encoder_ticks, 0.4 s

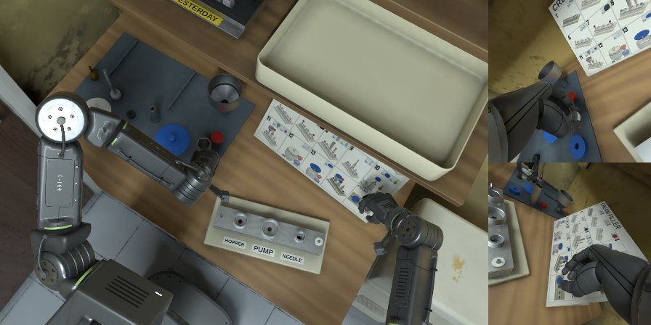R joints 108 51 -106 74 126 -63 -44, 601 -260 172, 0 0 -100, 51 86 0, 8, tips 12 29 104, 20 50 105, 5 50 105, -8 34 56, -18 32 50. L joints 131 32 -127 129 74 -74 117, 456 127 136, 0 0 -100, -93 -37 0, 14, tips 13 -25 104, 20 -51 105, 5 -52 105, -8 -35 47, -18 -35 43. Torso joints 719. Base. Camera 182 -125 1251, 29 17 -94, 60 -79 5
3276,2626,842,2888,3482,1335,1550,8,12,29,104,20,50,105,5,50,105,-8,34,56,-18,32,50,3543,2411,602,3519,2886,1207,3384,14,13,-25,104,20,-51,105,5,-52,105,-8,-35,47,-18,-35,43,719,0,0,2048

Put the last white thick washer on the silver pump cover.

3276,2625,842,2886,3483,1334,1550,8,12,29,104,20,49,105,6,49,105,-8,35,55,-18,32,51,3589,2151,638,3529,3028,1223,3639,0,14,-38,99,19,-46,103,5,-44,102,-8,-35,47,-18,-34,44,719,0,0,2048
